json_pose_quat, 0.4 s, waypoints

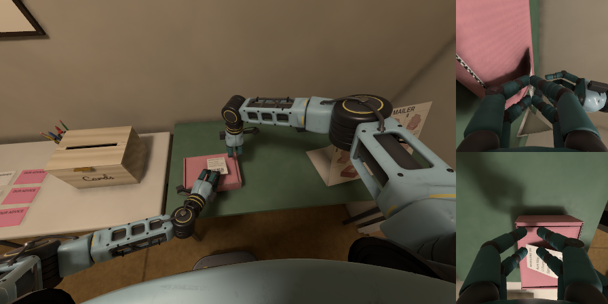R 521 -87 128, 0 0 -100, -100 -1 0, 14, tips 19 -15 131, 19 15 131, -19 15 131, -19 -15 131. L 436 4 116, 83 -43 -36, 36 -8 93, 0, tips 19 3 130, 19 -9 131, -19 -6 131, -19 5 130. Base. Head -8 55. Camera 125 -9 703, 57 -8 -82, -14 -99 0
{"right": {"position": [0.521, -0.087, 0.128], "rotation": [0.002, 0.710, -0.705, -0.001], "gripper": 0.014, "thumb": [0.019, -0.015, 0.131], "index": [0.019, 0.015, 0.131], "middle": [-0.019, 0.015, 0.131], "ring": [-0.019, -0.015, 0.131]}, "left": {"position": [0.436, 0.004, 0.116], "rotation": [0.498, 0.683, 0.461, 0.270], "gripper": 0.000, "thumb": [0.019, 0.003, 0.130], "index": [0.019, -0.009, 0.131], "middle": [-0.019, -0.006, 0.131], "ring": [-0.019, 0.005, 0.130]}, "base": [0.000, 0.000, 0.000], "head": [-0.137, 0.960]}

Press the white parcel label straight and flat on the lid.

{"right": {"position": [0.522, -0.086, 0.128], "rotation": [0.000, 0.711, -0.703, 0.000], "gripper": 0.013, "thumb": [0.019, -0.015, 0.130], "ring": [-0.019, -0.016, 0.131]}, "left": {"position": [0.435, 0.004, 0.108], "rotation": [0.458, 0.706, 0.484, 0.238], "thumb": [0.019, -0.007, 0.124], "index": [0.019, 0.006, 0.124], "middle": [-0.019, 0.014, 0.120], "ring": [-0.019, -0.014, 0.119]}, "head": [-0.136, 0.960]}
